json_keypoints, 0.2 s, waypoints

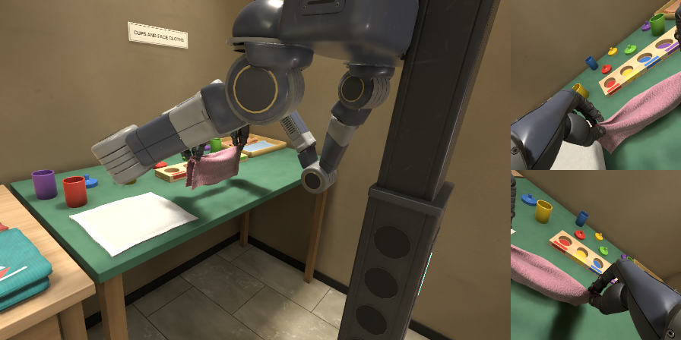R 497 -189 151, 8 4 -100, 100 0 8, 5, tips 12 37 125, 22 52 126, 4 62 125, -13 50 122, -27 52 109. L 497 14 152, 8 -5 -100, -100 0 -8, 6, tips 16 -34 125, 22 -54 127, 4 -56 126, -13 -48 122, -27 -50 109. Base. Camera -192 569 417, 59 -74 -33, -77 -64 7
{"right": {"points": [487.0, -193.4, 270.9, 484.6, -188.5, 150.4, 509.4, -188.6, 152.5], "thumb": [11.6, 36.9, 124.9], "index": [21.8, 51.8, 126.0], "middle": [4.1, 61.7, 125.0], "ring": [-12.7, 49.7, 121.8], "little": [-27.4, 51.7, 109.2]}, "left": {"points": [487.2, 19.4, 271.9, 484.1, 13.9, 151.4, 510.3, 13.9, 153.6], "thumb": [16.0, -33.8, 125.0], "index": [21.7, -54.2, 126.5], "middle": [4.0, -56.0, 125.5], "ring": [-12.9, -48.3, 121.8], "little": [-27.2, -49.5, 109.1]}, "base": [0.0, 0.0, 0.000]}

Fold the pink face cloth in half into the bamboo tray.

{"right": {"points": [487.0, -193.5, 270.9, 487.0, -188.6, 150.5, 506.9, -188.7, 152.2], "thumb": [15.1, 41.1, 123.8], "index": [21.0, 48.8, 125.0], "middle": [4.2, 61.5, 124.9], "ring": [-12.7, 49.6, 121.9], "little": [-27.3, 52.1, 109.2]}, "left": {"points": [486.4, 19.4, 272.0, 487.3, 13.9, 151.7, 507.2, 13.8, 153.5], "thumb": [15.3, -38.4, 123.7], "index": [21.3, -50.3, 125.3], "middle": [4.1, -55.1, 125.2], "ring": [-12.7, -48.6, 121.5], "little": [-27.1, -49.5, 109.1]}}
